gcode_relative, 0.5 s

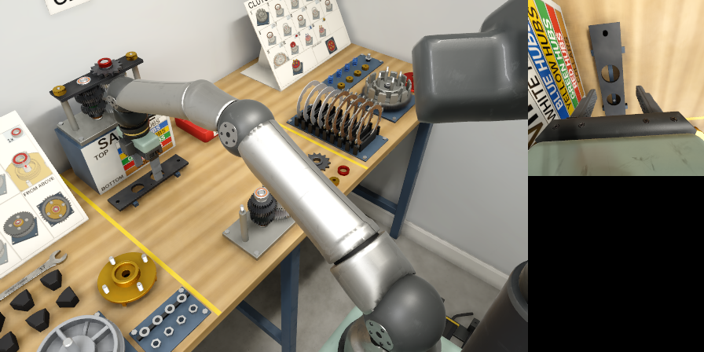R 746 -27 67, 0 0 -100, -100 0 0, 72. Base. Camera -32 361 816, 49 -52 -70, -75 -66 -3

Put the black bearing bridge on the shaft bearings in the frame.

G91 G1 X6.3 Y1.0 Z-11.8 A0.0 B0.3 C0.1 S72.2
